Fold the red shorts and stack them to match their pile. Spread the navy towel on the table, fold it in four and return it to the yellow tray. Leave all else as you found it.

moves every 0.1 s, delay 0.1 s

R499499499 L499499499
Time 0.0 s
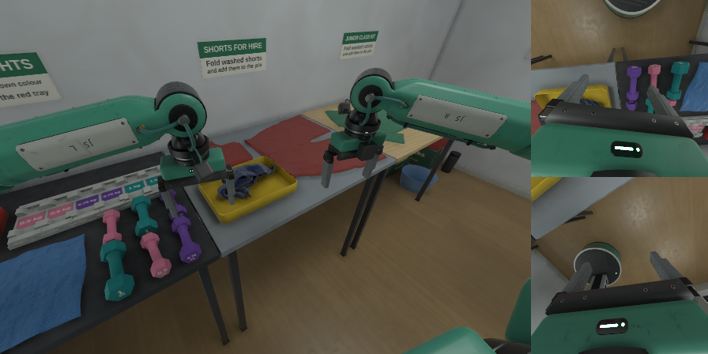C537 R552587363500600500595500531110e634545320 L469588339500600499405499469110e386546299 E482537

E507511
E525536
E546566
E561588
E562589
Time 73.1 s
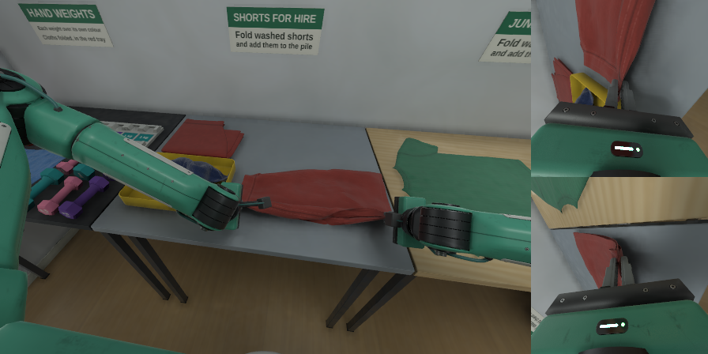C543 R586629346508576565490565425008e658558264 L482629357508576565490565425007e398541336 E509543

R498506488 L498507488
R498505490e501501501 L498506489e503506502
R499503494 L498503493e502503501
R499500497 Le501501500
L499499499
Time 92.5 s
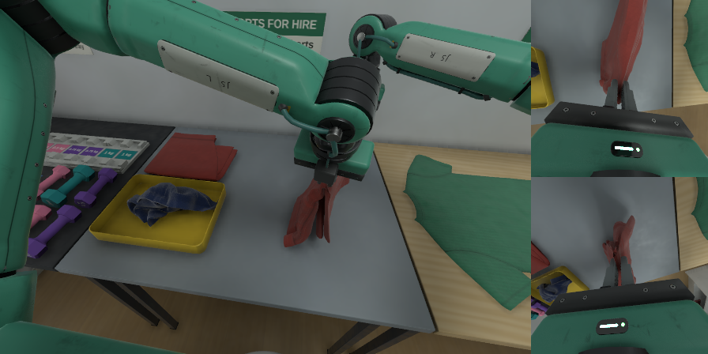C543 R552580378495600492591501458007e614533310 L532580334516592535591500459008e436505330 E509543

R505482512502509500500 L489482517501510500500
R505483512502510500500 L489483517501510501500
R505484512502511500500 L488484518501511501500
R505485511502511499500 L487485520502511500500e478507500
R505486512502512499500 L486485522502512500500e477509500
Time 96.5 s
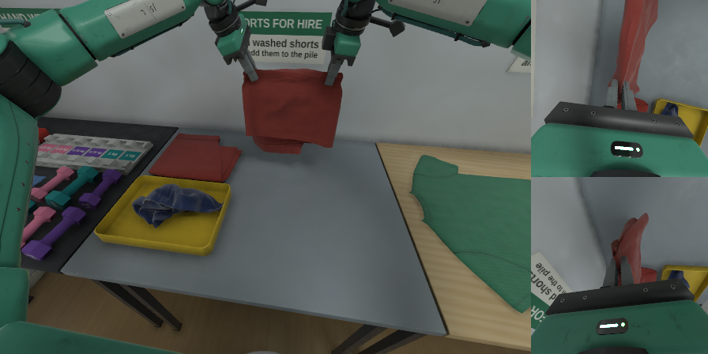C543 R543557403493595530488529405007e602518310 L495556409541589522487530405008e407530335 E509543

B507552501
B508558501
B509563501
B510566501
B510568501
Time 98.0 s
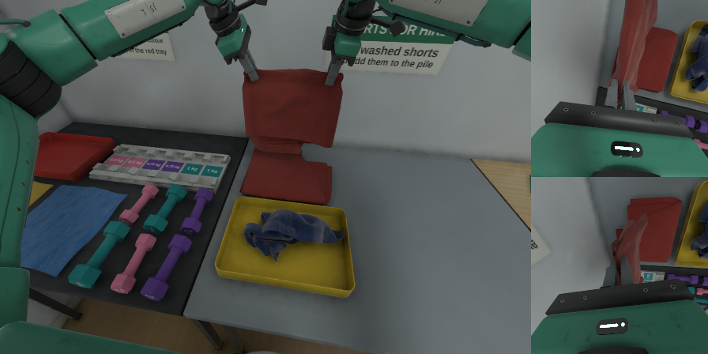C543 R543557403493595530488529405007e603518310 L496556409541588522488530405008e408530335 E509543

hold
hold
hold
hold
hold
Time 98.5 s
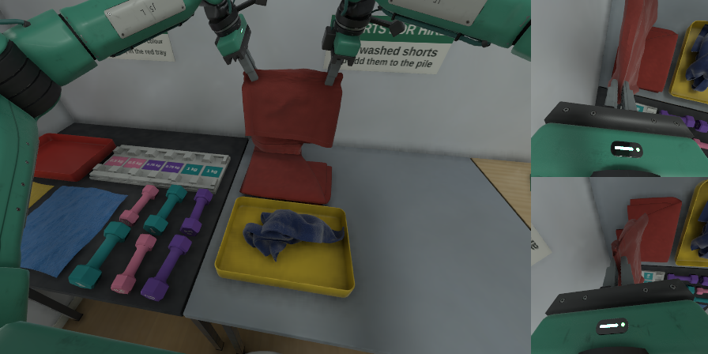C543 R543557403493595530488529405007e601518310 L496556409541588522488530405008e406530336 E509543

hold
hold
R501499498500500500500 L501499498500500500500
hold
hold
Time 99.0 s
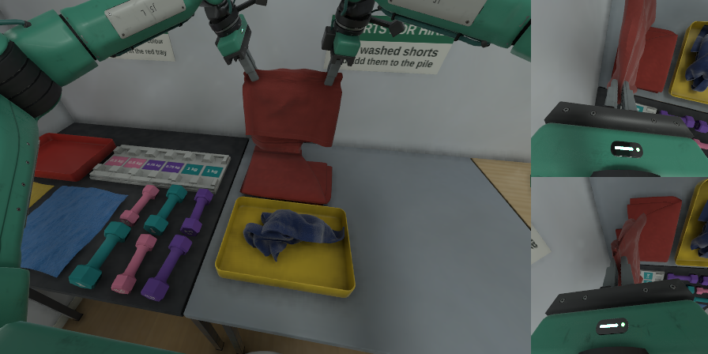C543 R542557403493595530488529405007e601518310 L496556409541588522488529405008e406530336 E509543

hold
hold
hold
hold
hold
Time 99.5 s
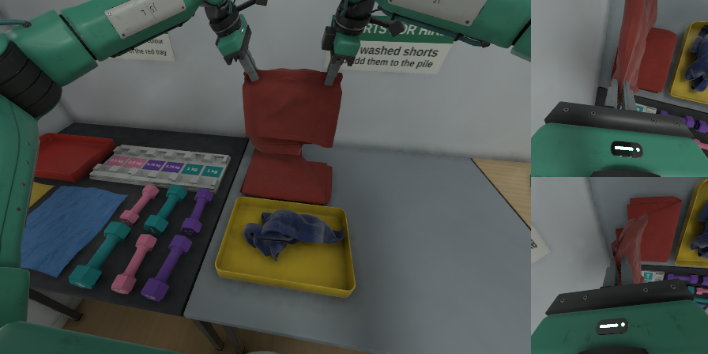C543 R542557403493595530488529405007e601518310 L496556409541588522488529405008e406530336 E509543

hold
hold
hold
hold
hold
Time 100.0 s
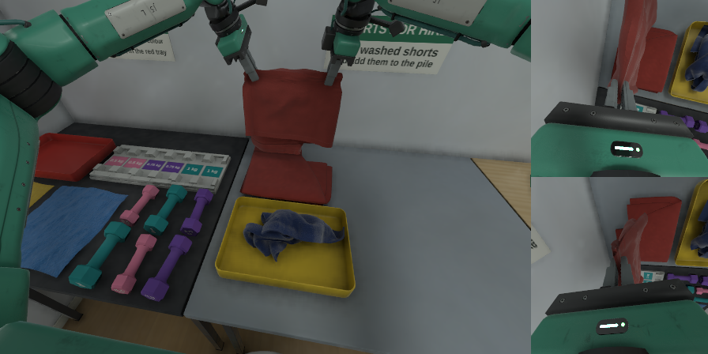C543 R542557403493595530488529405007e601518310 L496556409541588522488529405008e406530336 E509543

hold
R505499503501501499500 L498499505501500501500
R508500509502502499500 L498499511502501501500
R509501514503502499500 L499500516503501501500
R509501517503501499500 L500500519503500501500
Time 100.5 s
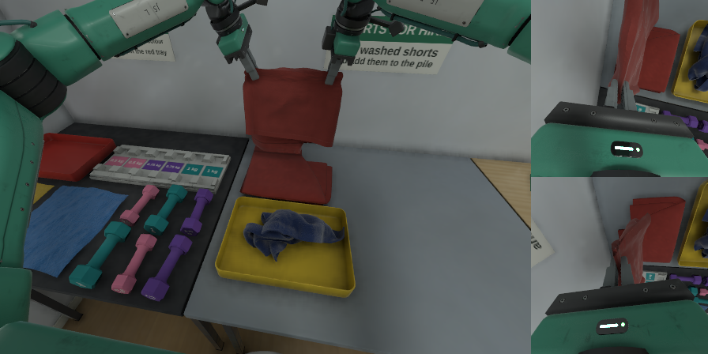C543 R544557406494595532487531406007e600518311 L497556412542588523486531406008e408531336 E509543

R510500519503501499500 L501500521504499501500
R511499521503501499500 L501500523504499500500
R511500523504501499500 L501500524504499500500
R510502524504501499500 L500501525505499500500
R510502524504501499500 L500502526505499501500
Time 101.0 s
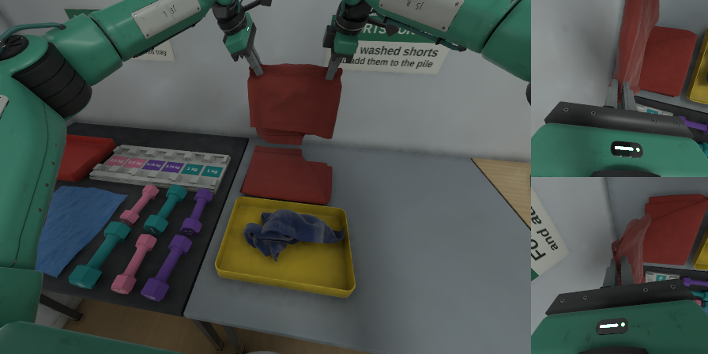C543 R546558417494593537487536408007e595521314 L499557424542586527487536408008e416532339 E509543

R510502524504501499500 L499502526505499501500
R510503524504501498500 L499502525504499500500
R509504522504501498500 L498504523504499500500
R508505519504501499500 L497505521504499501500
R508506517504501499500 L497505519504499501500
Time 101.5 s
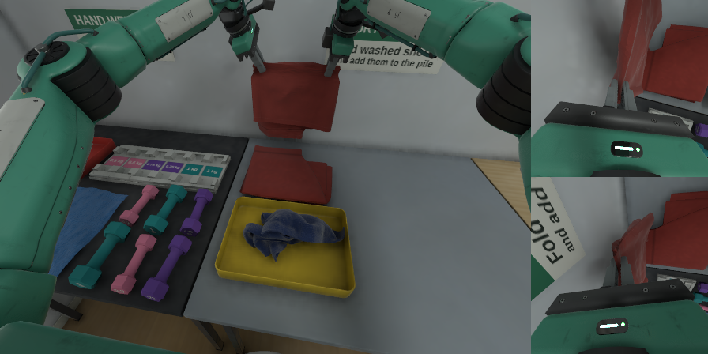C543 R548560430495590543488542410007e586526319 L501559436543584533487542410008e426534342 E509543

R508505514 L497505515
R508505510502501499500 L497505511503499501500
R506505503 L495505505
R505506497 L495506499
R505507493501501499500 L494507495
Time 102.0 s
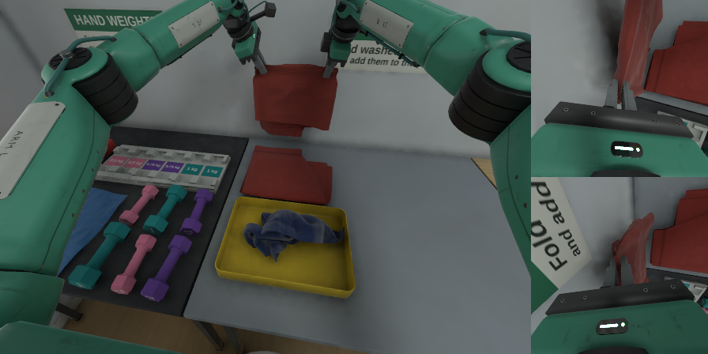C543 R549563435495589546488545411007e580530322 L502562442543583536487545412008e432537343 E509543

R505508491 L494508493
R505508491501501499500 L494509493501499500500
R505509490501501499500 L494509492
R504509488501501499500 L493509490501500501500
R504509487501501499500 L493509488502500501500
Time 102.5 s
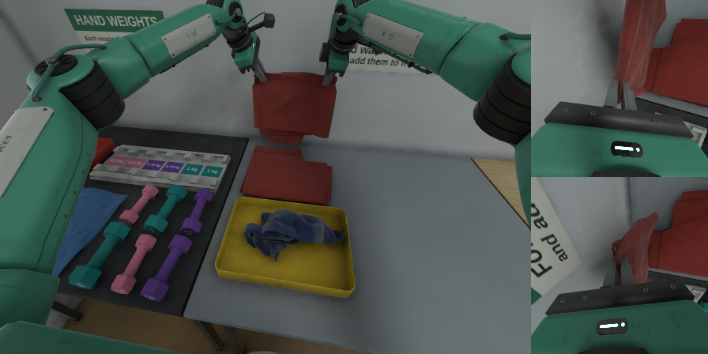C543 R548568432495588547488546412007e588530320 L502567438543582537488546412008e425539343 E509543

R504509486501501499500 L493509487
R504509485501501499500 L493510487
R503509483501501499500 L493510486501499501500
R503509483501501499500e514497494 L493510485e484501495
R503511483 L493511484
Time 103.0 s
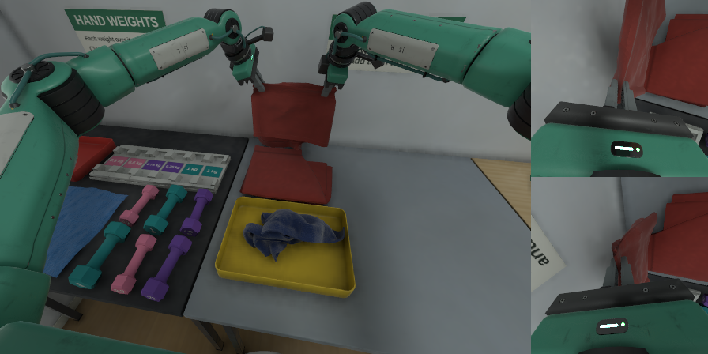C543 R547574425496587548488548413007e597529317 L501573431543582538487547413008e415541341 E509543

R503512483 L493512484
R503514483 L493514485
R503514483 L493515485
R503514482 L493515484
R503513482 L493514483
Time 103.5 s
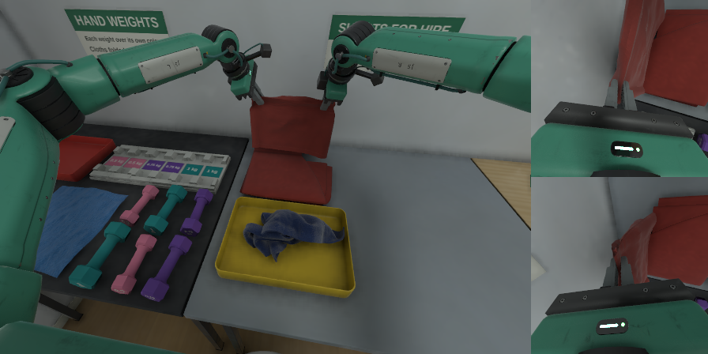C543 R547580417496587549488548413007e604528314 L499580424543582538488547413008e407542339 E509543

R503513481501501499500 L493513482501500501500
R502513480 L493513481502500501500
R502513479501501499500 L492513481502499500500
R502513480501501499500 L492513481
R502514480501501499500 L493514482501499501500
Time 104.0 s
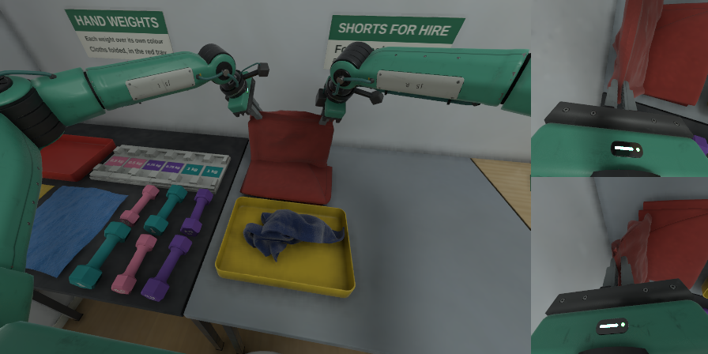C543 R545588407496586550488549414007e610528311 L498588413544580540488549414008e399545336 E509543

R503515481e507499495 L493515482
R503515482e506500496 L493516483501499501500
R502515482501501499500 L493516483
R502516482 L493516484501500501500e490503495
R502516482 L493516484
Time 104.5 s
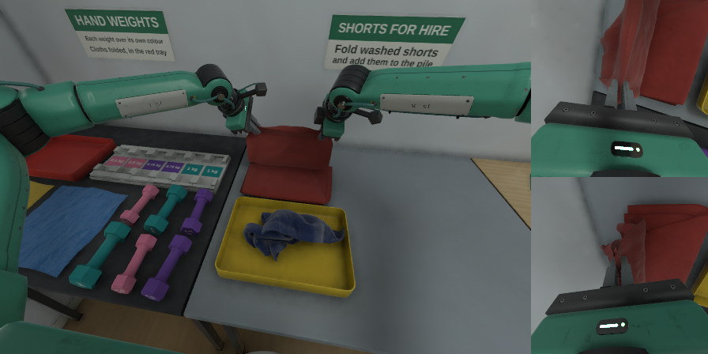C543 R544596398496586552488551415007e615528308 L497596404544580541488550414008e393547334 E509543

R503516483 L493515484501499501500
R503517483 L494516485
R503516484501501499500 L494516486
R503515484 L494515486
R502514485 L494514486501499501500
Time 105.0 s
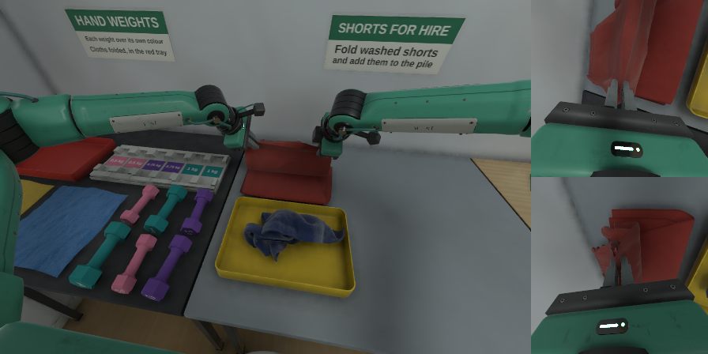C543 R543605389496585552488552415007e617530307 L495604396544580541488551415008e388549331 E509543

R502514485 L494514486
R503514486 L494514487
R503514487 L494513488
R503513488 L494513489
R503512488 L494512490501500501500
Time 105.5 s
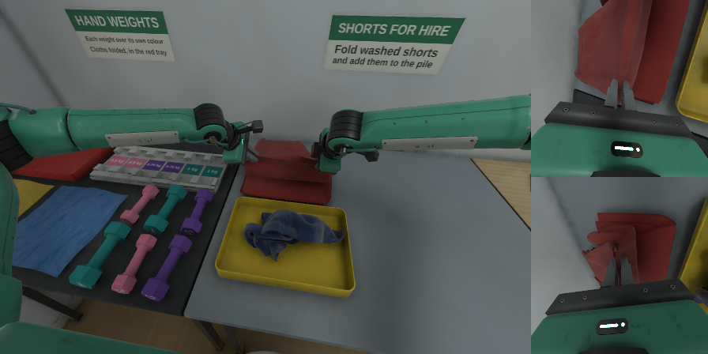C543 R542611383496585552488552415007e619533307 L494611390544579542488552415008e385553330 E509543

R503511489501501499500e501503500 L494511490e496503499
R503510490e500502501 L495510491e497502498
R503509490 L495510492e498503499
R503509491 L495509492
R504508492 L495508493
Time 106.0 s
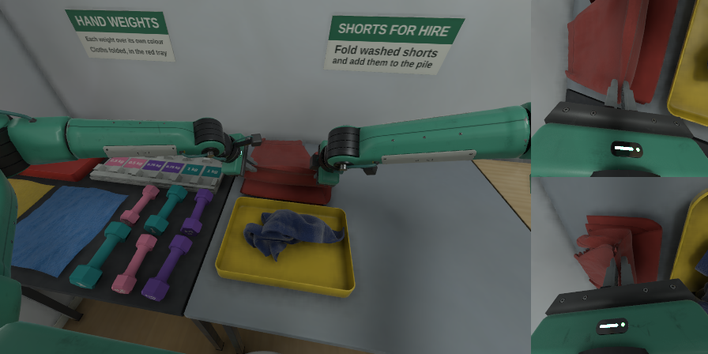C543 R541617378496585553488552416007e620534307 L494617385544579542488552416008e384555329 E509543

R504507492 L495507494
R504505495 L495505496
hold
hold
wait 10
R504502497 L496502499501499501500
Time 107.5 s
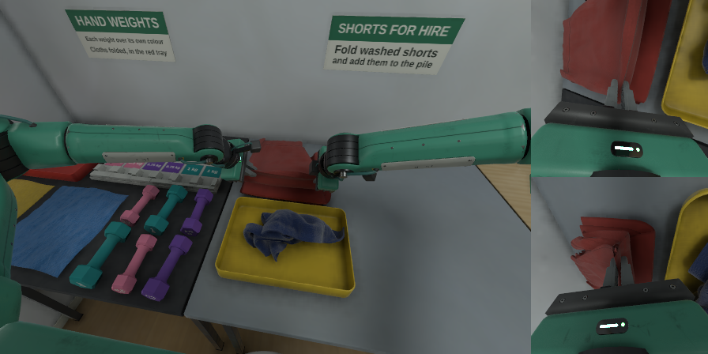C543 R541620376496585553488552416007e620536308 L493619382545579542488552415008e383556329 E509543

R503504495501501499500 L496504497502499501500
R503506494502501499500 L496506495502499501500
R502507493502501499500 L497507494502499501500
R502508493502501499500 L497508493503499501500
R502508493503500499500 L497509493503500500500
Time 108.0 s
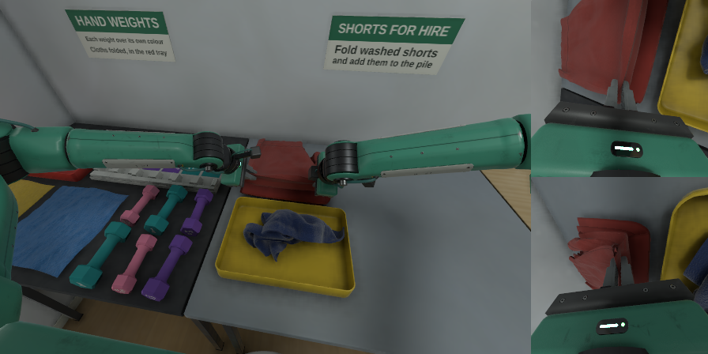C543 R540623374497583555488555417007e620537308 L493622381544578545488554417008e382558328 E509543

R501509492 L498509493503500500500
R501508493502501499500 L498508493
R501507494502501499500 L498507494502499501500
R501505495 L498505496
R501503496
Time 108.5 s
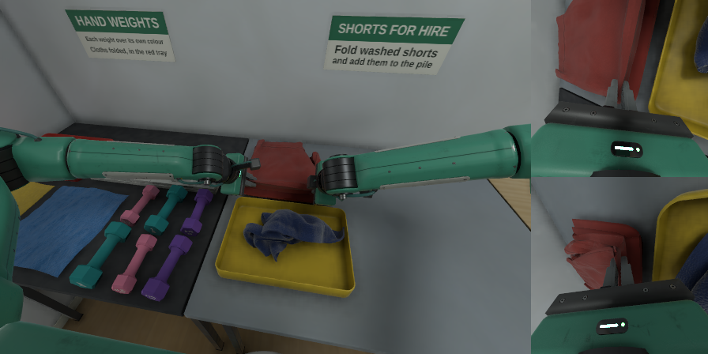C543 R540626371497581558488558419007e620540309 L493626378545576548489558419008e381562328 E509543

hold
hold
hold
R502500499500500499509 L499500499501500500510
R502499500500500499523 L499500500501500500522
R501497500 L499498500
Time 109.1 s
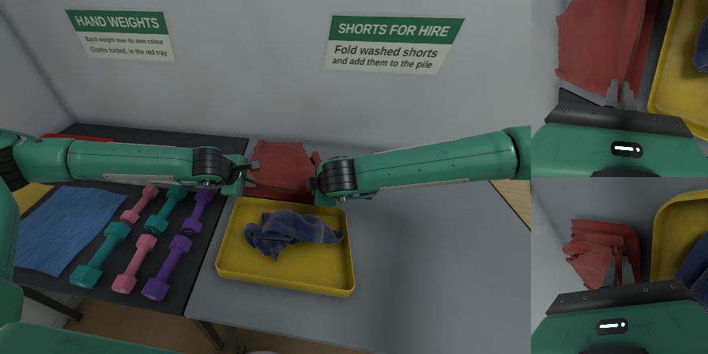C543 R540627371498581559489558419016e620541309 L493626377545575548489558420013e381562327 E509543

R500496499500501500504 L499496499500500501504
R501496495 L498496495
R502495490e502494497 L497495491
R503491486e501495497 L495492487e494494495
R503487483e509492492 L493487484
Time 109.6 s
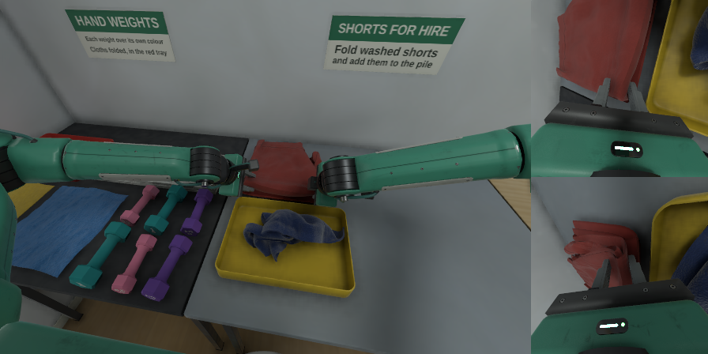C543 R541626369499581558488558419034e621539308 L492625376544576548488558420034e380562326 E509543

R504480480e510489489 L491479482
R506475479500500500505e511485486 L490474482499500500505
R506474483499499500500e510483486 L490475486
R507480487497499501505e508487487 L489482490498500500509
R509481489496500501500 L487483493496500501500
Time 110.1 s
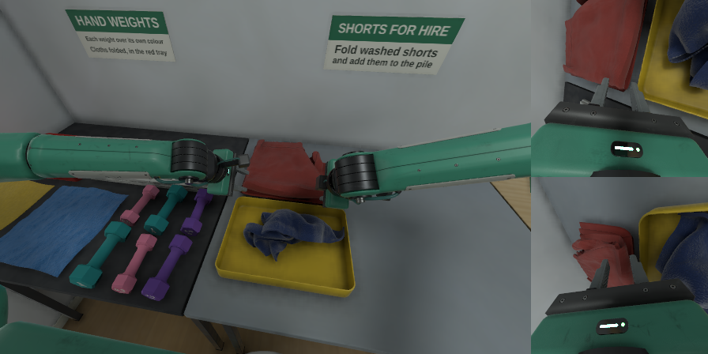C543 R543615360498581558489558419039e626532302 L487614368544576548489558419039e373556321 E509543

R511478488495500501505 L486480492495500501505
R514474486494500501500 L484476491495500501500
R516473486494500501504 L482474491494500501504
R517473488493500504500 L482473493492499501500
R517473489491500507503e521495472 L482473495491497502504e494485490
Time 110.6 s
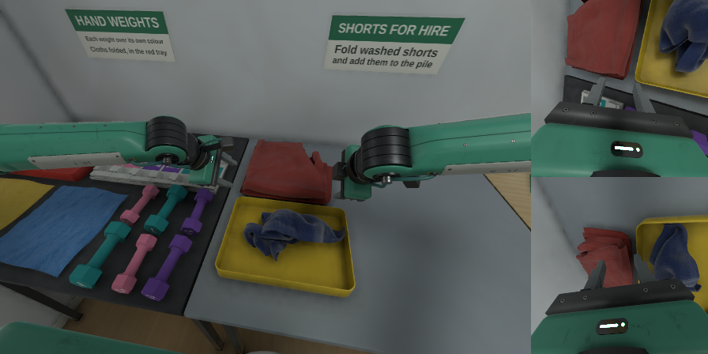C543 R549603354496586550488550414053e633525292 L479603364543580541488550414052e366551314 E509543

R517474491490500509500e521499472 L484474496490496504500
R517476492491500510503e520504474 L484475496489496505500
R516479493491500509500 L486477498489496504500
R515481495492500508500 L488479499490496503504
R513484497494500507500 L490483499492497503500
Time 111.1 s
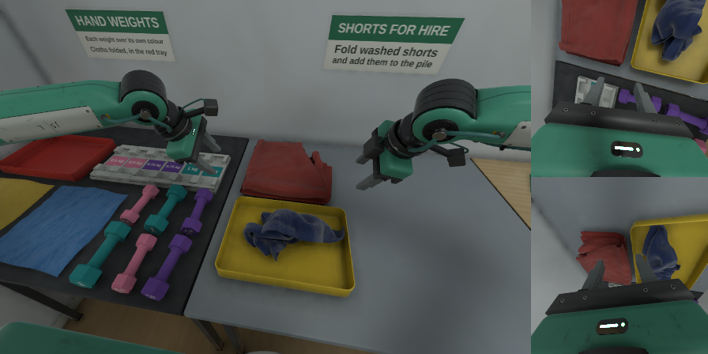C543 R558590350483592536481532407059e644525277 L469590363536589528491533406056e364543310 E509543

R511488497495500506500 L492486499494498502500
R506493498 L496492499497499502500
L498497499
L499499499500500500500
hold
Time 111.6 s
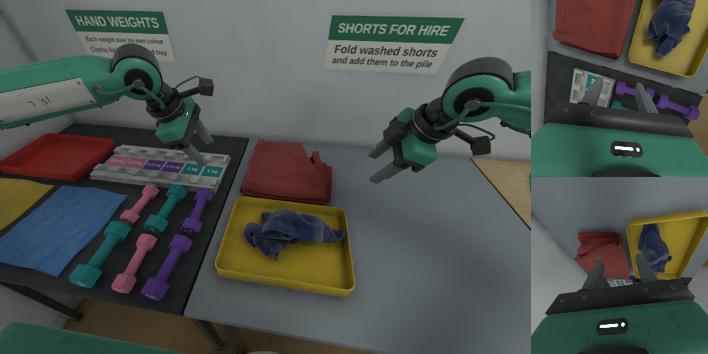C543 R563585349475592529479524405059e648528272 L466584363531593521493524403060e365541310 E509543

R499500499500500500497 L502500499500500500496
R496504503 L507504502500500499500
R492508507500500501494 L513508504500500499494
R488512511499499502500 L517512506499500498500
R486514512499499503493 L520513507499500498493
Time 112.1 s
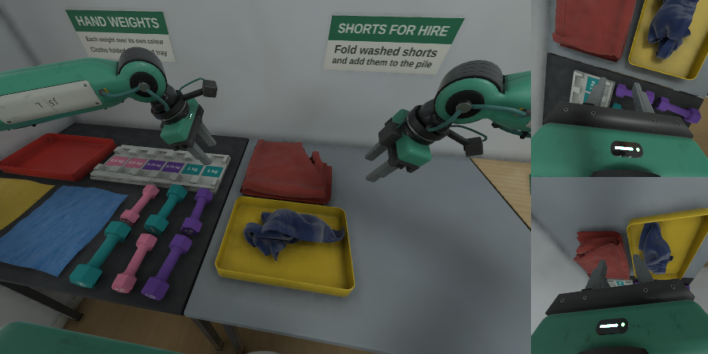C543 R561587351474592529479524405050e647528275 L469586364533592520494523403050e367541312 E509543

R484515512500500503500 L522515508499500497500e515501516
R484516513500500503491 L524517508499500497491
R482518513500500504500 L524519507499501497500
R482521514500500504491e489509520 L525521507499501497491
R482522514500499504500e488509520 L524522508499500496500
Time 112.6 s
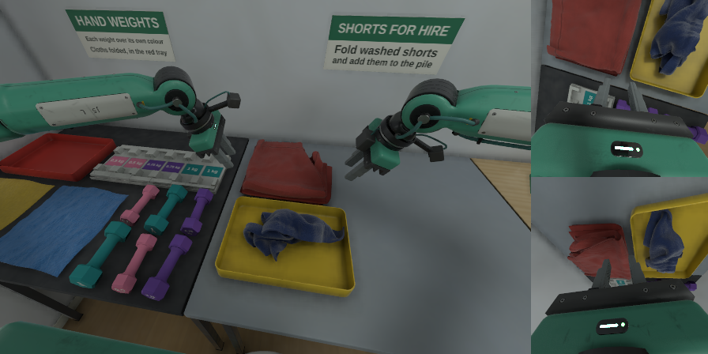C543 R553594357470591527479521405034e642532285 L479594368536591518494521402034e375543321 E509543

R482522513500499504491 L523522507498500496490
R483523511499500504500 L522523506498501496500
R483523510500500504496 L521523504499501496497
R484523508500500503500 L519523504500500497500
R485523507500500502500 L517523503500500498500
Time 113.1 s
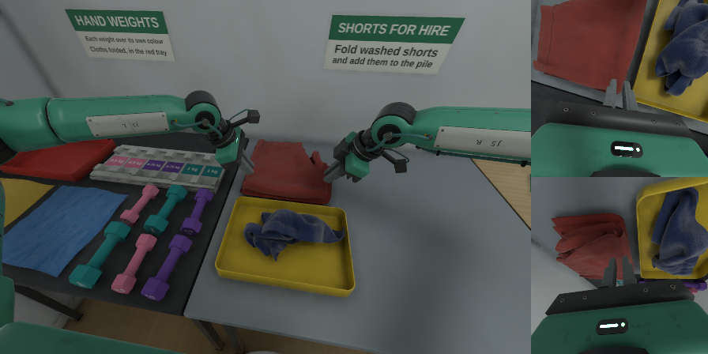C543 R543608365462589526478518404012e636538294 L493608372543589514494518402012e383549328 E509543

R487523506 L515523502e516508511
R489522505e488509514 L512522501
R493519502e490507511 L507519500
R497516500 L503516499
R499513498 L501513498
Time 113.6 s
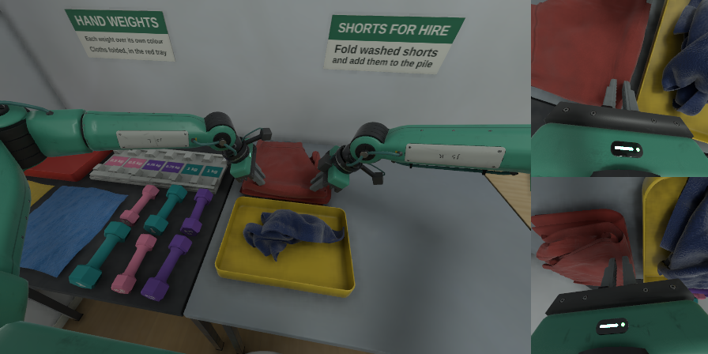C543 R536621368461588526478518404012e630543301 L500621373545588514495518402012e390554333 E509543

R500510497 L500511497
R500509496 L500509496
R500507496 L499507496
hold
R500499499 L499499498
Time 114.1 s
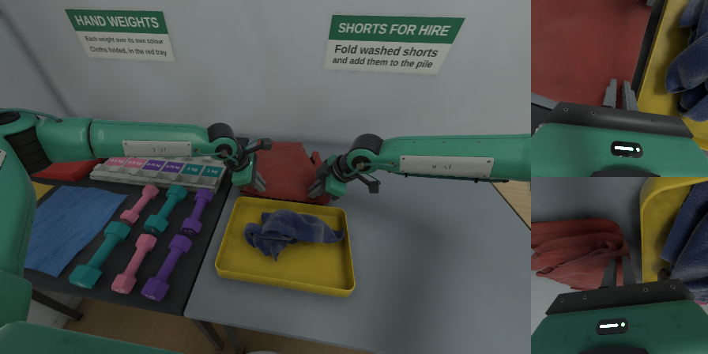C543 R536626367461588526478518404012e630546302 L500626372545588514495518402012e390557333 E509543

R500492500 L498492498
R501485500500500500503 L497486498500500500503
R502480501 L495481498
R502478502 L493479497
R502479504 L490477496
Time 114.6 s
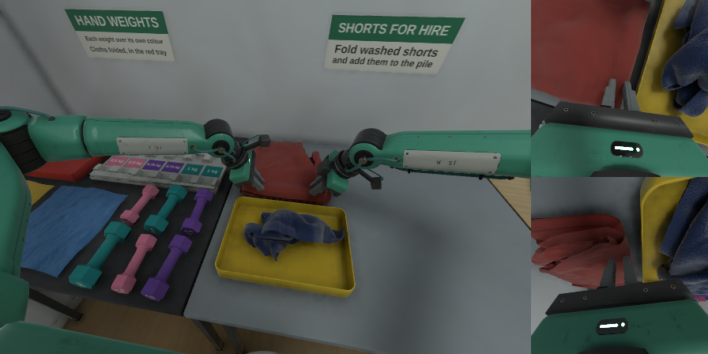C543 R536623367461588526478518404015e631544301 L499623372545588514495518402015e388555332 E509543

R503482506 L489476495500500501508
R504488509500500498500 L485476495500500502500
R504494512500500496500e490493507 L482476494500500503507
R503496519501500495503 L478475494500500504500
R502496525501500494500 L475475493500500504507
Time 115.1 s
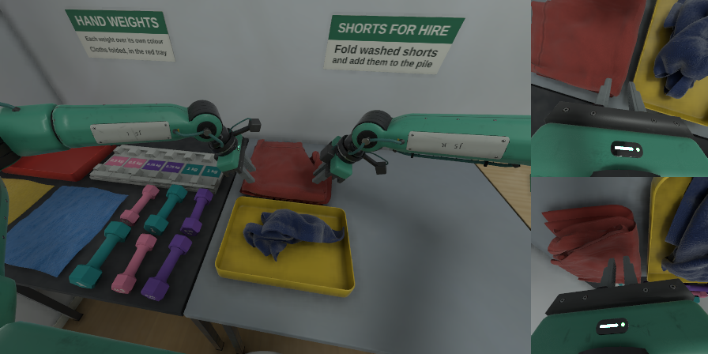C543 R538614372463589526478518404015e630540301 L492610370543589514494518402030e382550327 E509543

R502497530501501494500 L472476493501500504500e483488484
R501498533501501493500 L470477492501500504507e482487482
R501498535501501493500 L469477490500500504500e481491481
R500499535501501493500 L469477489500500504506
R500500533501501495500 L470479489500500504500
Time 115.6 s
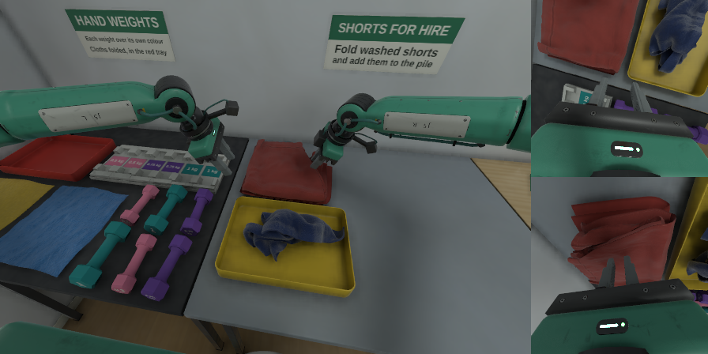C543 R539613389474593527480522405018e619539310 L477597366536592515493519402044e372544318 E509543

R499501531501500497503 L472480488500500505503
R499503529500500498500 L474481487500500505500
R498505528 L476483486499501505503
R498508524 L477485486499501504500
R500510519 L479487486498500504500
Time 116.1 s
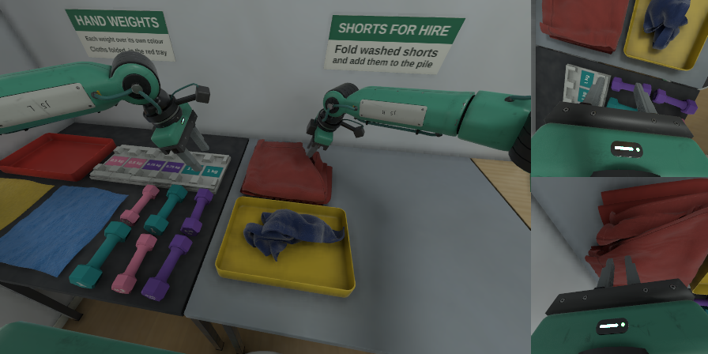C543 R538615406480594527481523405021e606544318 L462587360529595515491518402056e364542308 E509543

R502512512 L481488486499500504500
R503512507 L484489486499501504504
R503513503 L486490487499500503500
R504512501 L488492490499500503500
R503507499 L493496494
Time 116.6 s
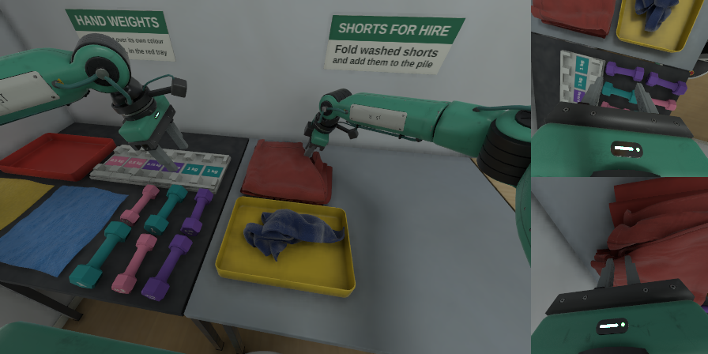C543 R539622413480594527481524405021e601550321 L451581353523596513490516402060e359542301 E509543

R502502499
hold
hold
R500499498
hold
L502499498
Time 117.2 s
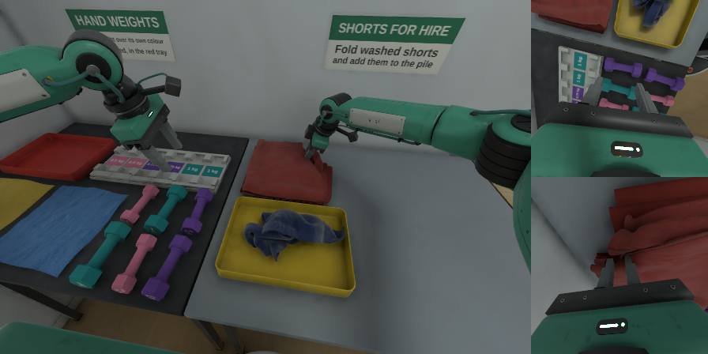C543 R539624413480594528481524405021e601551321 L449581352521597512489515402060e358542300 E509543

L503498498
L502498498
Le501496500
hold
hold
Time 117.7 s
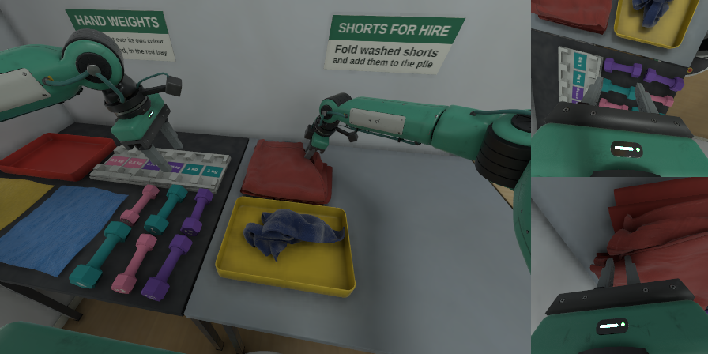C543 R539624413480594528481524405021e601551321 L450581352521597512489515402060e358542300 E509543

hold
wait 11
R507500498
R513501497
R516502496
R515501496
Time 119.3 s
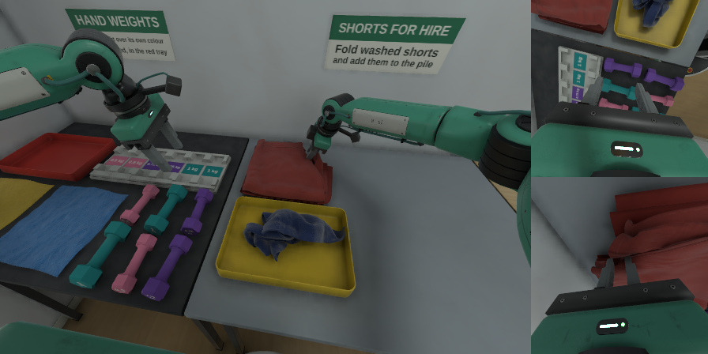C543 R542624412480594528481524405021e603551320 L450580352521597512489515402060e358541299 E509543

R515501496501500500497e508498496
R515502495
R515502495
R515504495
R515504496
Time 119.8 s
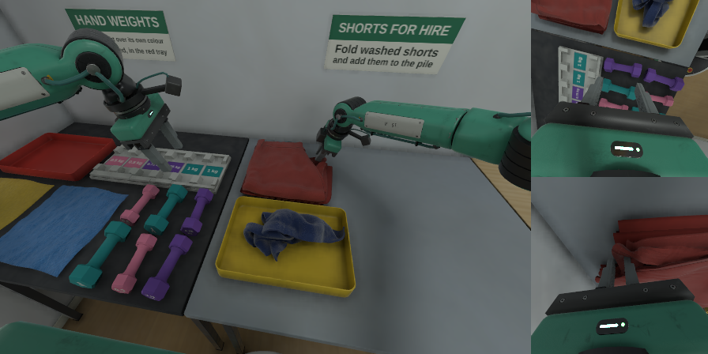C543 R549626411480594528481525405018e609550317 L450580352521597512489515402060e358541300 E509543

R515504496
R514502496500500500503
R515501495
R515501495
R514501496
